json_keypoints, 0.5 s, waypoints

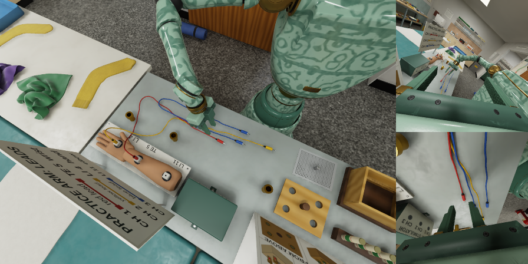R 377 -352 96, 14 39 -91, -96 28 -3, 32. L 496 118 417, -17 -98 -7, -89 12 44, 110. Base. Camera 656 -313 737, -36 -12 -93, -24 97 -3
{"right": {"points": [359.7, -398.6, 204.9, 401.7, -359.3, 96.4, 351.9, -344.6, 94.9]}, "left": {"points": [516.8, 236.2, 425.3, 438.5, 126.3, 445.4, 554.3, 110.2, 388.6]}, "base": [0.0, 0.0, 0.000]}

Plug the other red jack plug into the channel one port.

{"right": {"points": [344.6, -403.5, 160.0, 396.2, -337.4, 70.4, 347.4, -319.7, 70.3]}, "left": {"points": [517.0, 235.8, 425.4, 438.6, 125.9, 445.4, 554.5, 109.8, 388.6]}, "base": [0.3, -0.5, 0.000]}
